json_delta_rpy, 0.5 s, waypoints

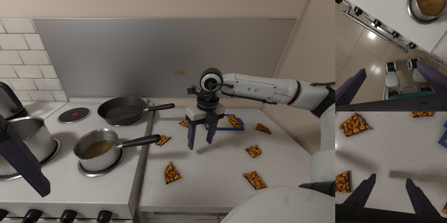R 358 -402 59, 0 -1 -100, -31 -95 1, 75. L 361 95 229, 0 0 -100, 0 -100 0, 128. Base. Head -39 32. Camera 140 -57 446, 66 -54 -53, -63 -78 0

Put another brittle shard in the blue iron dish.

{"right": {"position": {"x": -3.6, "y": 156.7, "z": -9.2}, "rotation": {"roll": 0.7, "pitch": 0.3, "yaw": 8.2}}, "left": {"position": {"x": 0.2, "y": 0.2, "z": -0.3}, "rotation": {"roll": -0.1, "pitch": 0.0, "yaw": 0.0}}, "base": {"forward": -0.1, "left": 0.0, "turn_left": 0.0}}
